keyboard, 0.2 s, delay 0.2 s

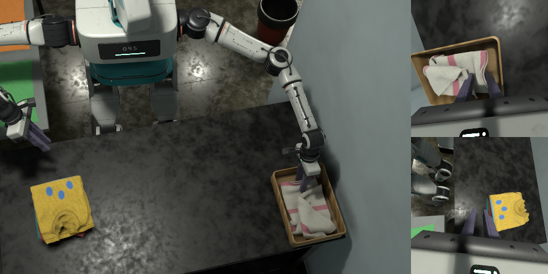R -425 1711 761, 43 89 -15, 4 -19 -98, 21. L 493 1838 690, 5 97 -25, -21 25 95, 34. Base. Camera 1882, 7 90 43, 100 -7 0

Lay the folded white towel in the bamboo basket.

L> r15 w1 k1 q1
